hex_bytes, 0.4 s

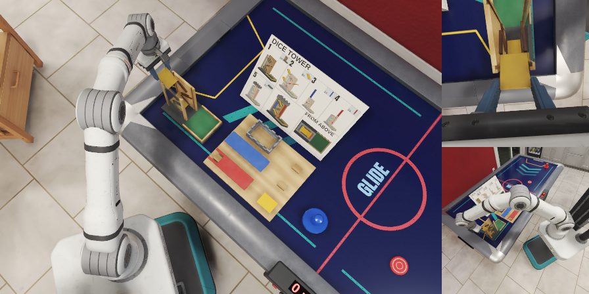R -210 1129 649, 14 98 -13, -68 0 -74, 48. Base. Camera 2103, 0 95 31, 100 0 0

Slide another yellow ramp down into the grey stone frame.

8517FF85580080080098A800800800
